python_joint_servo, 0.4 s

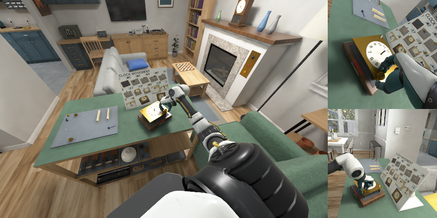R joints 21 35 87 54 -78 -34, 513 -392 98, 0 -2 -100, 84 55 -1, 29, tips 15 25 124, 24 69 125, 6 69 126, -10 40 66, -21 39 60. Torso joints 444. Base. Head -35 46. Camera 57 -53 698, 57 -40 -72, -58 -81 0
arm.servo_j([0.367, 0.607, 1.522, 0.937, -1.363, -0.596])
arm.gripper.move(0.029)
arm.move_thumb(0.015, 0.025, 0.124)
arm.move_index(0.024, 0.069, 0.125)
arm.move_middle(0.006, 0.069, 0.126)
arm.move_ring(-0.010, 0.040, 0.066)
arm.move_little(-0.021, 0.039, 0.060)
torso.move(0.444)
base.move(0.000, 0.000, 0.000)
head.move(-0.619, 0.800)

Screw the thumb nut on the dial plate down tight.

arm.servo_j([0.701, 0.541, 1.052, 1.070, -1.752, -1.421])
arm.move_ring(-0.010, 0.041, 0.065)
arm.move_little(-0.021, 0.039, 0.059)
